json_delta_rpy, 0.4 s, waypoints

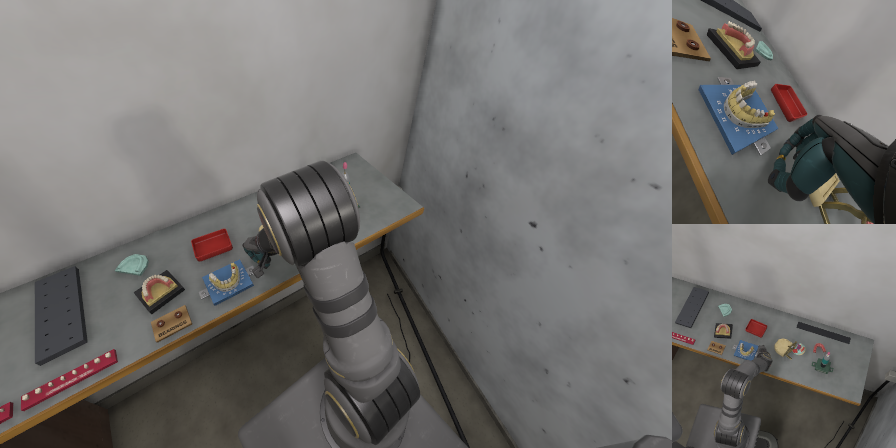R 480 -24 40, 1 0 -100, 97 23 1, 1, tips 14 28 90, 16 47 92, 5 37 56. Base. Head -39 48. Camera 1 109 688, 52 -43 -74, -63 -78 0

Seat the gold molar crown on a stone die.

{"arm": {"position": {"x": 21.8, "y": 46.6, "z": 23.7}, "rotation": {"roll": 0.0, "pitch": 0.5, "yaw": 40.9}, "grip": 0.00, "thumb": {"thumb_x": 0.2, "thumb_y": 2.7, "thumb_z": -1.1}, "index": {"index_x": 0.9, "index_y": -2.6, "index_z": -1.8}, "middle": {"middle_x": -0.1, "middle_y": 0.0, "middle_z": 0.3}}, "base": {"forward": 0.1, "left": -0.1, "turn_left": 0.0}}
